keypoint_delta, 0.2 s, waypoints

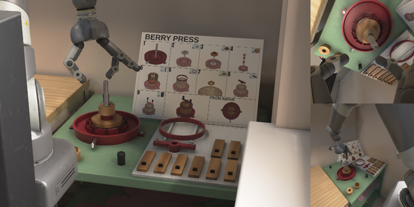R -176 489 1493, 13 99 -10, 93 -8 36, 60, tips 0 -42 167, 30 123 159, 0 41 169, -30 123 159. Base. Camera 683, 0 36 93, 100 -1 0

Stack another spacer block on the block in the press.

R476514469476499523496501471t500499500i500502498m500501501r500502498 B500500500
